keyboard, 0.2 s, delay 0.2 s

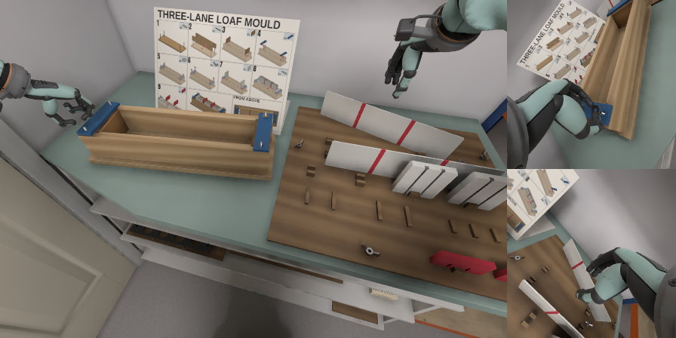R 274 233 409, 0 100 0, 18 0 98, 36, tips 12 15 104, 18 64 105, 3 64 105. L -407 340 432, 0 100 0, -71 0 -71, 6, tips 15 -25 91, 16 -50 91, 5 -37 55. Base. Head 0 40. Camera 465, 0 76 64, 100 0 0

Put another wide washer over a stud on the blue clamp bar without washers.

L> f5 x6
